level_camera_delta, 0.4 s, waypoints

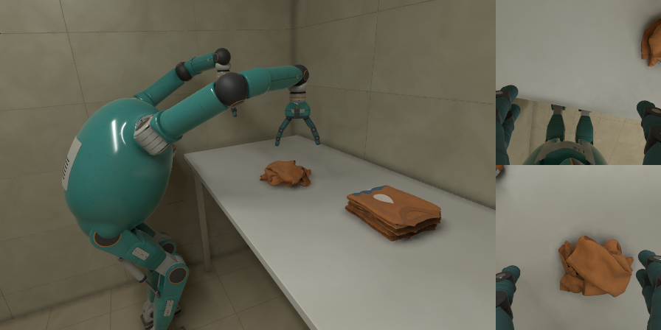R 168 296 1040, 0 100 0, -99 0 14, 126, tips 0 -75 146, 12 74 147, -12 74 147. L -109 221 1324, 0 100 0, 53 0 -85, 126, tips 0 75 145, 12 -74 147, -12 -74 147. Base. Camera 490, -2 34 94, 100 5 0

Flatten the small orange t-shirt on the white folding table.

R513526498501481500495t500505500i500495500m500495500 L500500500
